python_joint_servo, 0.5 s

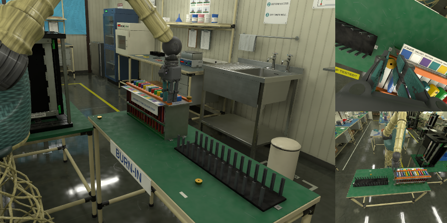R joints 141 -13 -13 107 29 -40 158, 724 -243 218, 0 0 -100, 7 100 0, 21. Torso joints 671. Base. Camera -85 -1080 538, 65 69 -32, 73 -68 4
arm.servo_j([2.469, -0.229, -0.234, 1.868, 0.513, -0.698, 2.758])
arm.gripper.move(0.021)
torso.move(0.671)
base.move(0.000, 0.000, 0.000)

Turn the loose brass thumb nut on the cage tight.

arm.servo_j([2.473, -0.221, -0.225, 1.869, 0.493, -0.692, 2.724])
arm.gripper.move(0.032)
